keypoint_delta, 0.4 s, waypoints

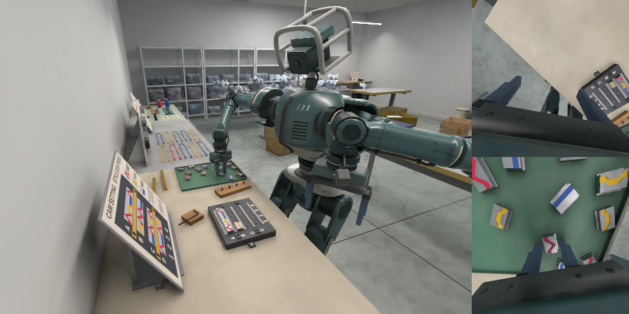R -80 550 1119, 0 100 -1, 79 0 61, 34. L 237 341 481, 0 100 0, -82 0 57, 110. Base. Camera 574, 0 38 92, 100 0 0

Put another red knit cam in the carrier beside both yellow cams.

R501500501515499512480500485 L500500500 B500500500
